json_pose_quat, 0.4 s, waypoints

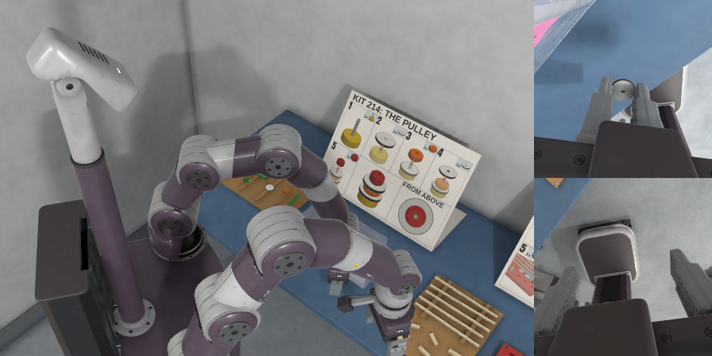R 428 -169 233, 0 0 -100, 0 -100 0, 94. L 424 89 63, -1 1 -100, -33 -95 -1, 24. Base. Camera 60 -737 1319, 16 69 -70, 97 -23 0
{"right": {"position": [0.428, -0.169, 0.233], "rotation": [0.001, 1.000, 0.000, 0.000], "gripper": 0.094}, "left": {"position": [0.424, 0.089, 0.063], "rotation": [0.006, -0.986, 0.165, 0.008], "gripper": 0.024}, "base": [0.000, 0.000, 0.000]}

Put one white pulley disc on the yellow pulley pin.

{"right": {"position": [0.427, -0.169, 0.233]}, "left": {"position": [0.495, 0.029, 0.063], "rotation": [0.004, -0.995, 0.104, 0.005], "gripper": 0.016}}
